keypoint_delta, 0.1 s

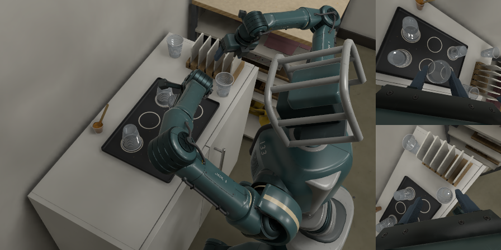R 172 1017 1066, -28 92 28, 92 18 34, 80. L -1 1025 852, -27 88 38, 36 -27 89, 50. Base. Camera 2002, 2 80 60, 100 -3 0

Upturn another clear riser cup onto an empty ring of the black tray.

R489542480518505531520479535 L513537512483510476477489483 B500500500
